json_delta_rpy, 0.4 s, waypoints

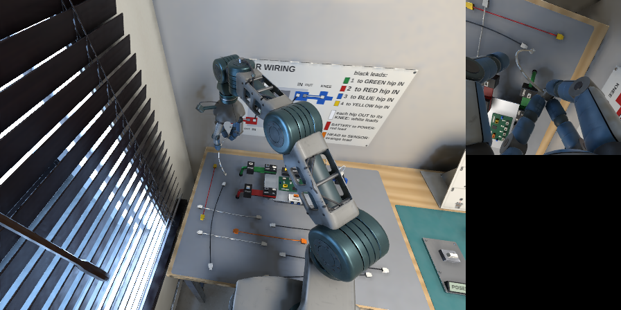R 610 307 235, -1 -1 -100, 91 -41 -1, 70, tips 0 -70 158, 18 0 160, 0 18 158, -10 0 158. Base. Camera 17 178 805, 65 13 -75, 19 -98 0

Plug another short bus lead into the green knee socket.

{"arm": {"position": {"x": 29.6, "y": -14.6, "z": -58.2}, "rotation": {"roll": 0.1, "pitch": -0.8, "yaw": 2.0}, "index": {"index_x": -6.3, "index_y": 0.0, "index_z": -2.6}, "middle": {"middle_x": 0.0, "middle_y": -0.5, "middle_z": -0.1}, "ring": {"ring_x": 8.0, "ring_y": 0.0, "ring_z": -4.1}}}
